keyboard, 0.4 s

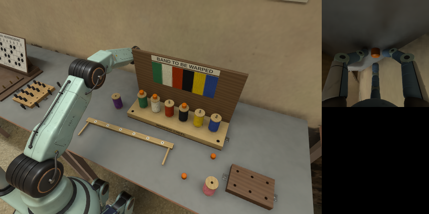R -9 729 825, 62 78 -10, 51 -31 80, 37, tips 0 -27 146, 23 14 146, -23 14 147. Base. Camera 753, -3 75 66, 100 4 0

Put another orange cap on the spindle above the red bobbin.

> f1 x12 thumb 0 9 0 index -8 -5 -1
